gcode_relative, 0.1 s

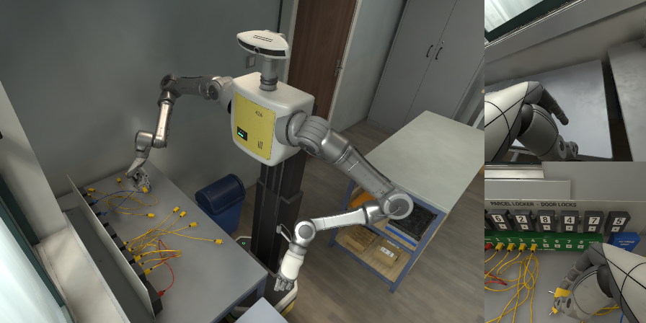R 460 -349 175, -11 53 -84, 94 -23 -27, 4, tips 16 36 134, 17 63 136, 7 49 67, -11 47 60. L 301 369 118, 9 -15 -98, -86 -50 0, 18, tips 15 -27 135, 16 -75 136, 7 -47 80, -11 -43 72. Base. Camera 845 702 1146, -55 -57 -61, -74 67 4

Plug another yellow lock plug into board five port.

T1 G91 G1 X6.0 Y3.7 Z0.0 A0.2 B1.1 C-3.7 S0.0
T2 G91 G1 X0.0 Y0.0 Z0.0 A0.0 B0.0 C0.0 S17.8
